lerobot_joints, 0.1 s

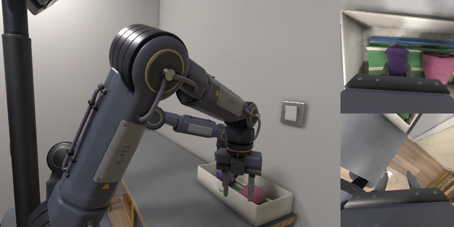R joints -10 21 -1 92 -22 67 -22, 482 -204 942, 8 0 -100, 64 -77 5, 52. L joints -15 70 -4 36 -20 64 18, 720 69 820, 26 -1 -96, -1 -100 0, 28. Torso joints 408. Base. Camera 79 -566 1231, 45 88 -14, 89 -45 4
{"right_j1.pos": -10.3, "right_j2.pos": 20.7, "right_j3.pos": -0.7, "right_j4.pos": 92.2, "right_j5.pos": -22.2, "right_j6.pos": 67.1, "right_j7.pos": -22.1, "right_grip.pos": 47, "left_j1.pos": -15.3, "left_j2.pos": 70.0, "left_j3.pos": -4.2, "left_j4.pos": 36.2, "left_j5.pos": -20.4, "left_j6.pos": 64.4, "left_j7.pos": 18.4, "left_grip.pos": 25, "t1.pos": 407.6, "forward.pos": 0.0, "left.pos": 0.0, "turn_left.pos": 0.0}

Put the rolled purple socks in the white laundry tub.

{"right_j1.pos": -10.3, "right_j2.pos": 20.7, "right_j3.pos": -0.7, "right_j4.pos": 92.2, "right_j5.pos": -22.2, "right_j6.pos": 67.1, "right_j7.pos": -22.1, "right_grip.pos": 47, "left_j1.pos": -14.8, "left_j2.pos": 70.9, "left_j3.pos": -4.1, "left_j4.pos": 35.2, "left_j5.pos": -20.3, "left_j6.pos": 64.8, "left_j7.pos": 18.0, "left_grip.pos": 25, "t1.pos": 407.7, "forward.pos": 0.0, "left.pos": -0.1, "turn_left.pos": 0.0}
